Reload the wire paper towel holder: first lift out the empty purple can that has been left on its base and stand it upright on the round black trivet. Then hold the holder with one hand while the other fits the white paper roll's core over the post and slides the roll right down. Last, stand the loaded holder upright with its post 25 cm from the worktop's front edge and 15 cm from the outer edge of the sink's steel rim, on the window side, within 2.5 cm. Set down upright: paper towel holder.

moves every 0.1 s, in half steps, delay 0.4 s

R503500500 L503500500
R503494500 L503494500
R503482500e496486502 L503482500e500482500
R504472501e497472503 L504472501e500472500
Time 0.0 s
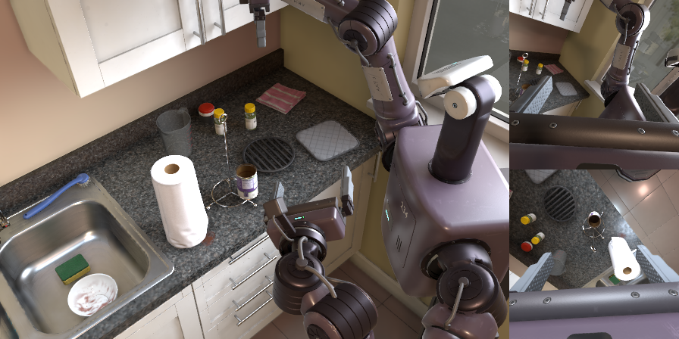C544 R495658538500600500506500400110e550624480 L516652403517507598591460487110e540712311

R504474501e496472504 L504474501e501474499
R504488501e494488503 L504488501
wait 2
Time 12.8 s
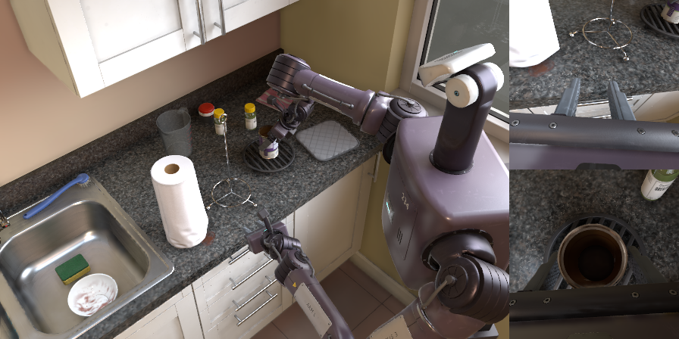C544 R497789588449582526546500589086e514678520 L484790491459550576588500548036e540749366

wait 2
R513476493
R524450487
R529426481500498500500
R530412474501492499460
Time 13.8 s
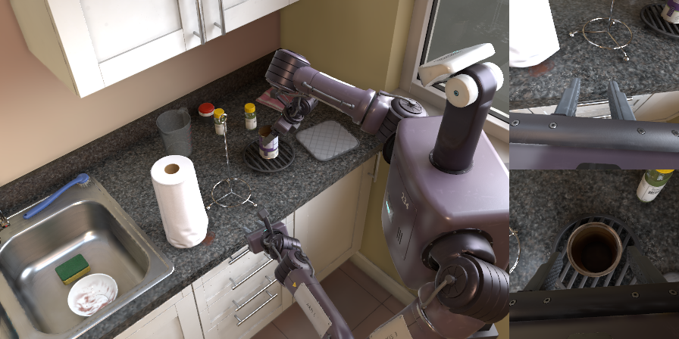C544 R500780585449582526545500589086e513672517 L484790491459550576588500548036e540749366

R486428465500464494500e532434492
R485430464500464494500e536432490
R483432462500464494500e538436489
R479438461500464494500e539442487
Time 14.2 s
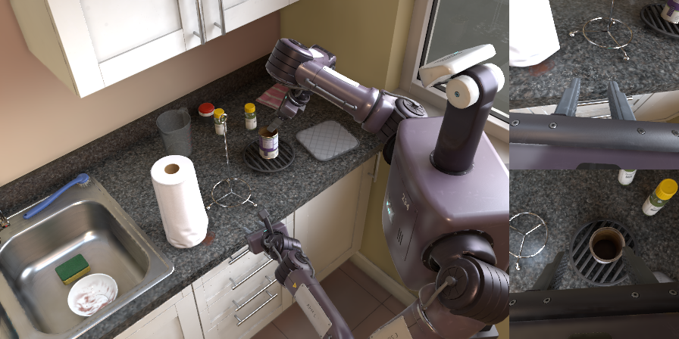C544 R502760578447583517528498596066e514661511 L484790491459550576588500548036e540749366

R472442460500464494500e539450487
R468446459500464494500e528464485
R463452457500464494500e517476485
R460456455500464494500e520478491
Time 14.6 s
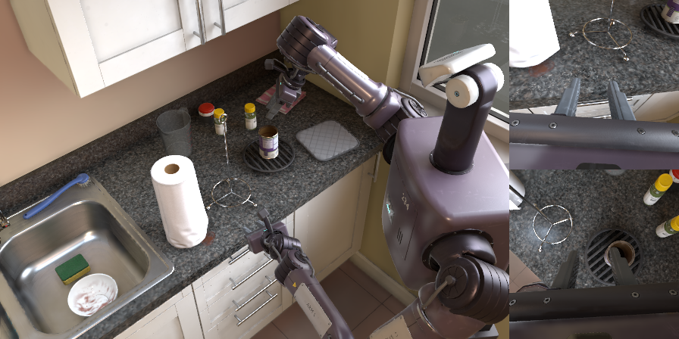C544 R498744571449586502500497600041e522645508 L484789491458550576588500548036e540749366

R458458455501464496500e515482492
R458460455501466496500e514486497
R458464455500466494500e516490504
R461466457500468494500e507498507
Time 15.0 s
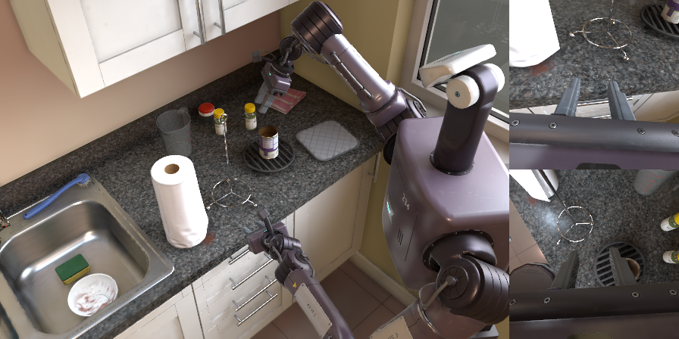C544 R491733562454588489473498596041e528636504 L484790491459550576588500548036e540750366

R468472467500476497500
R478482477501482499500
R493492487
hold
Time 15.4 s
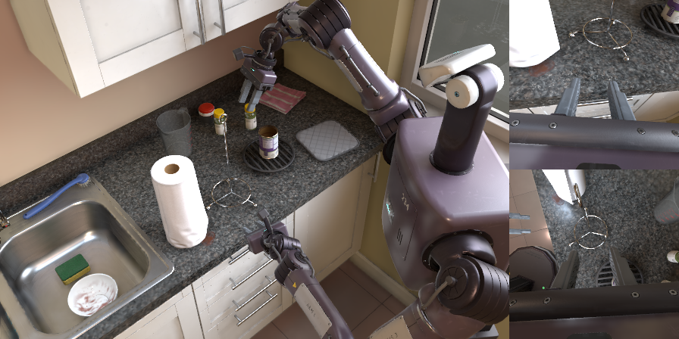C544 R481724552463590478448499585041e532632502 L484790491459550576588500548036e540750366

R504496496499500501500
hold
R501500496
R490508488
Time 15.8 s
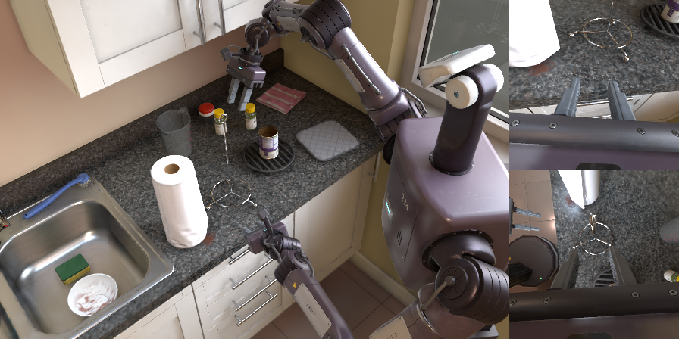C544 R475721547468591474436500577041e532632502 L484790491459550576588500548036e540750366

R478514477
R468520470
R467524468
R474522473
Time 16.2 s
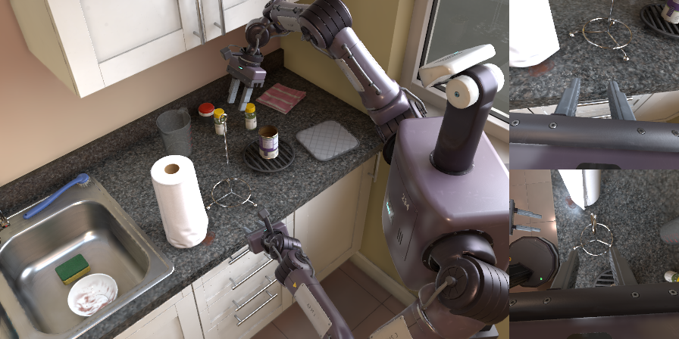C544 R475721547467591473436500577041e531633502 L484789491458550576588500548036e540750366

R482518481
R494508489
hold
R504498498
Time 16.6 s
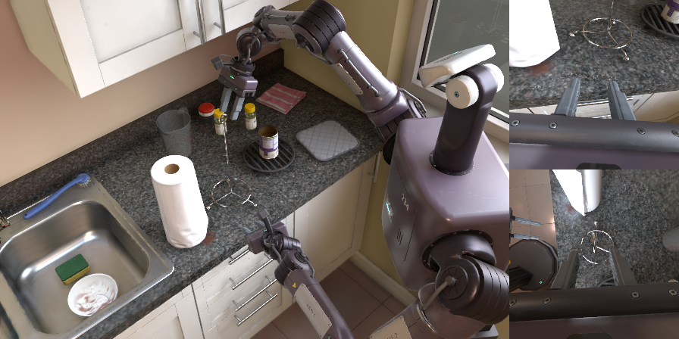C544 R468725541468591473436500577041e528635500 L484790491459550576588500548036e540750366

R504498498500500500495
R503498497
hold
hold
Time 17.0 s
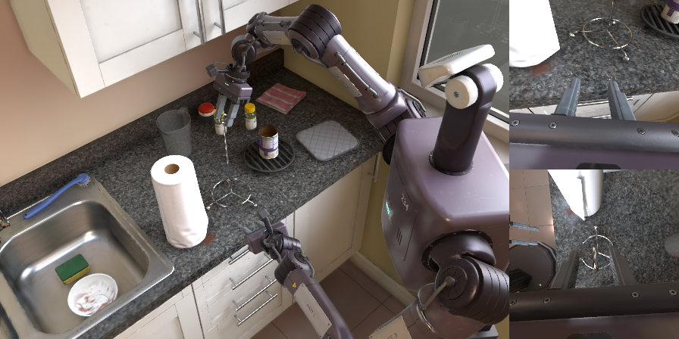C544 R466728539467591473436500577041e527636498 L484790491459550576588500548036e540750366

R504498498500500500495
hold
R503498497500500500495
hold
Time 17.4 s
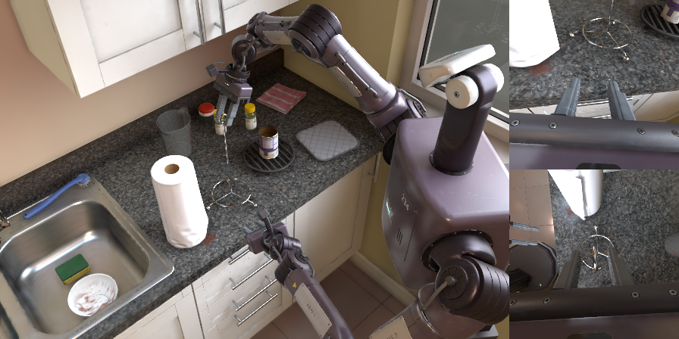C544 R466728539467591473436500577036e527636499 L484790491459550576588500548036e540750366

R503498497500500500495
hold
R503498497500500500495
hold
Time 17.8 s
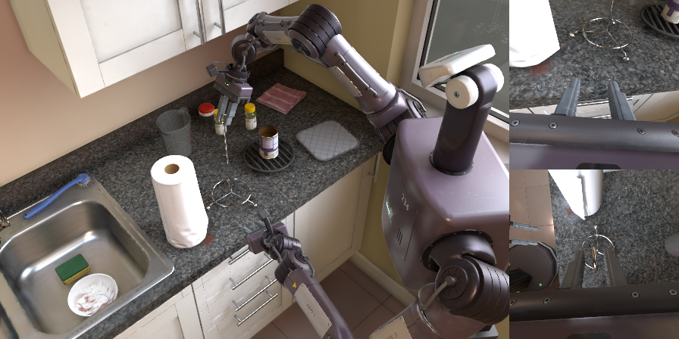C544 R466728539468591473436500577026e527636499 L484790491459550576588500548036e540750366

R504498498500500500495
hold
R503496497501500501497
hold
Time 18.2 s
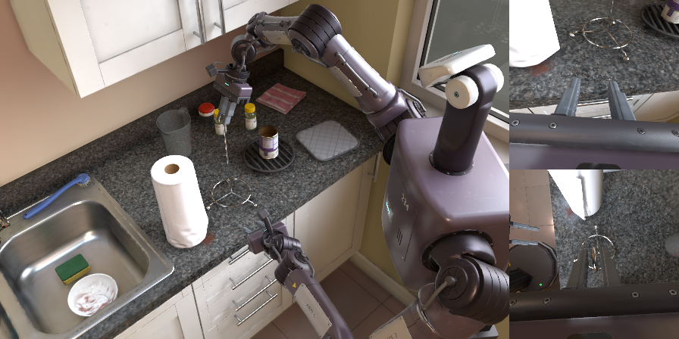C544 R466728539468591473436500577016e527636499 L484790491459550576588500548036e540750366

R504496496500500500497
hold
hold
R503498497500500500505
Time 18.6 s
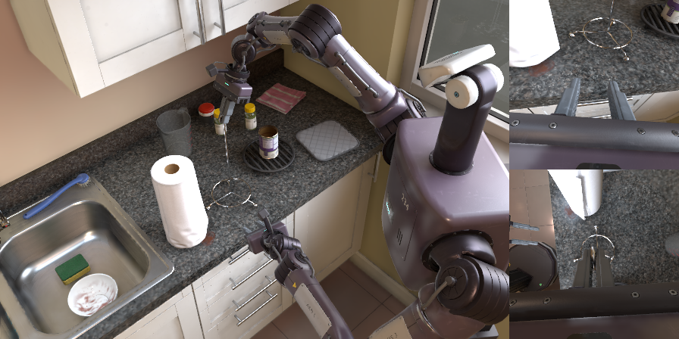C544 R466728539468591473436500577005e527636499 L484790491459550576588500548036e540750366

hold
hold
hold
hold
hold
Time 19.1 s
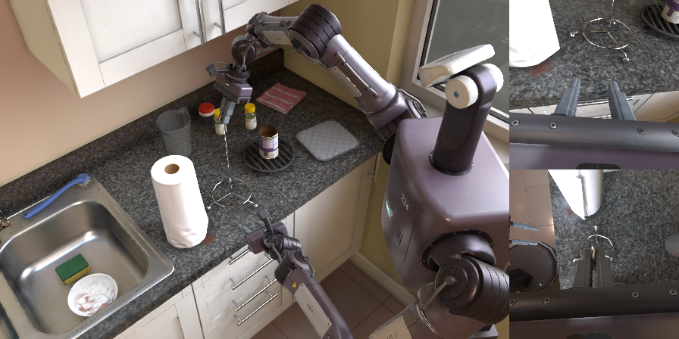C544 R466728539468591473436500577005e527636498 L484790491459550576588500548036e540750366

R503480494500504500500
R504466490500508500500
R505466483501516501500
R508476474501524501500
R508486471500528500500e513482460
R506492473500530500500e512484461
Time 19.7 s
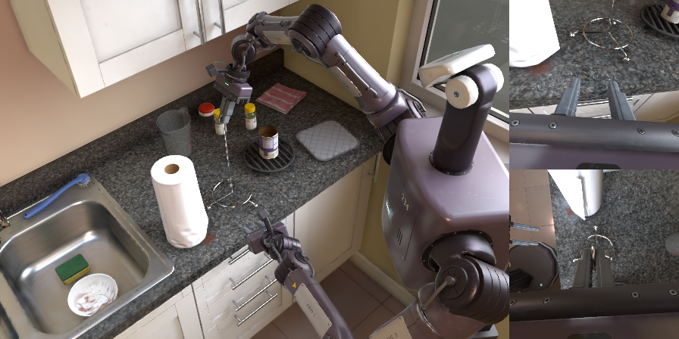C544 R466727539468591473437501578005e527635498 L484790491459550576588500548036e540750366

R506496473500530500500
R506498473500530500500
R506496473499530499500
R508496471500528500500
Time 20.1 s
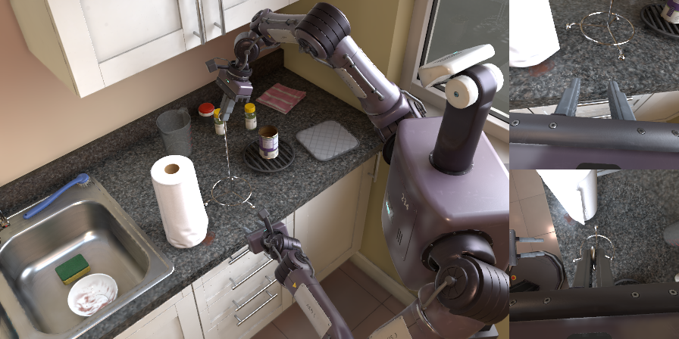C544 R466722535463591480451500587005e530631489 L484789491459550576588500548036e540750366

R508506474500526500500
R508516477500524500500
R505520486500514500500
R504522493500506500535
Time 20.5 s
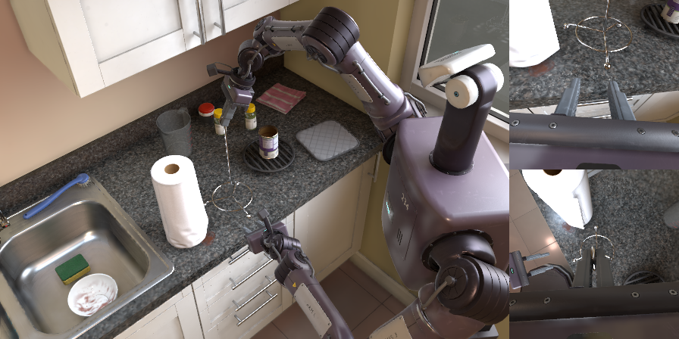C544 R467722529460591488473500596005e533628478 L484790491459550576588500548036e540750366

hold
R503500500
hold
hold
